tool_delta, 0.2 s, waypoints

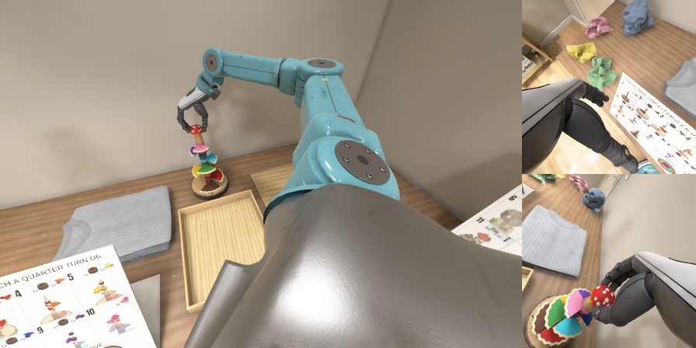R -219 340 588, 0 100 0, -100 -1 7, 35, tips 16 22 124, 24 71 125, 7 72 125. L -546 226 -30, 42 86 27, 88 -47 12, 96, tips 15 12 123, 21 -106 124, 4 -106 125. Base. Head -71 43. Camera 631, 0 69 73, 100 0 0

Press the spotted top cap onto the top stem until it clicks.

R499499509501500500485t501521494i499490498m500489497 L501500500 B500500500 E501500
